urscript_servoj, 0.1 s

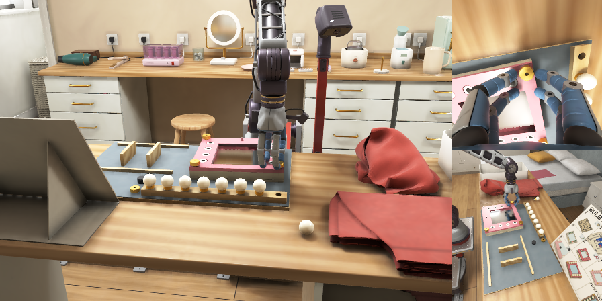R joints -5 5 116 0 59 14, 739 41 868, 0 0 -100, 99 -15 0, 28, tips 19 -22 146, 18 22 146, -18 21 146, -18 -21 146. Torso joints 180. Base. Camera 1786 86 1314, -92 -15 -37, -15 99 -2
servoj([-0.0945, 0.0928, 2.0176, 0.0056, 1.0327, 0.2412])
rq_move(198)
set_thumb([0.019, -0.022, 0.146])
set_index([0.018, 0.022, 0.146])
set_middle([-0.018, 0.021, 0.146])
set_ring([-0.018, -0.021, 0.146])
set_torso([0.180])
set_base([0.000, 0.000, 0.0000])

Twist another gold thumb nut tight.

servoj([-0.0961, 0.1159, 1.9888, 0.0039, 1.0405, -0.2710])
set_thumb([0.019, -0.023, 0.146])
set_middle([-0.018, 0.022, 0.146])
set_ring([-0.018, -0.022, 0.146])
